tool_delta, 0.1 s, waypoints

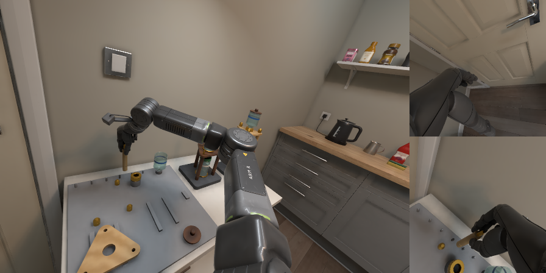R -240 350 544, 0 100 1, -73 -1 68, 10, tips 16 34 124, 21 60 127, 4 58 127, -10 40 66, -21 39 59. L -440 116 0, 0 100 0, 92 0 -38, 96, tips 15 12 123, 21 -106 124, 4 -106 125, -13 -107 122, -28 -104 102. Base. Head -68 17. Camera 498, 9 37 92, 97 -23 0

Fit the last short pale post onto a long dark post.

R463472466500500501490t499505499i500495499m500495498r500500500l500500500 L501500500500500500500 B500500500 E501500
